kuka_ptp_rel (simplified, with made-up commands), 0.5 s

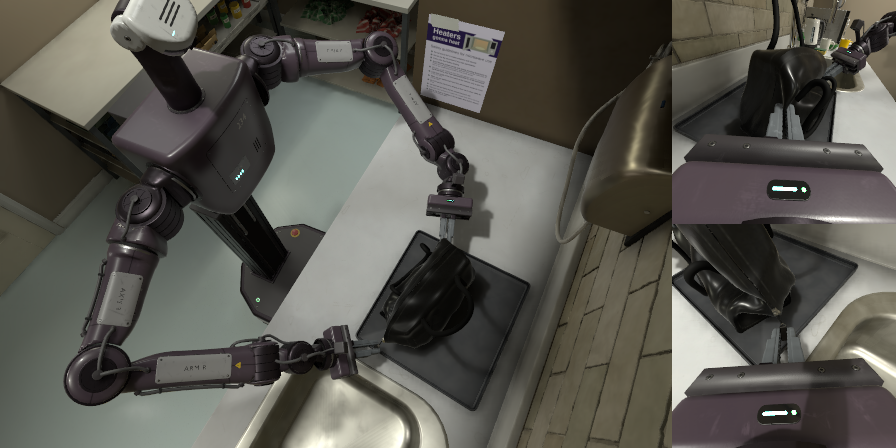R joints 87 74 -122 107 -3 -1 -103, 553 -239 957, 64 49 -59, 61 -79 0, 9. L joints 73 43 -106 72 11 43 -107, 625 67 1014, 25 -95 -20, -97 -25 0, 4. Torso joints 801. Base. Camera 632 -348 1907, -29 36 -89, 90 43 -12

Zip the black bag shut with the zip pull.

R: PTP_REL {A1 1.49, A2 -0.69, A3 1.54, A4 1.80, A5 -2.59, A6 -1.97, A7 1.77}
R: GRIP(0.3)
L: PTP_REL {A1 0.05, A2 -0.33, A3 -0.08, A4 0.71, A5 -0.14, A6 -0.84, A7 -0.16}
L: GRIP(44.3)
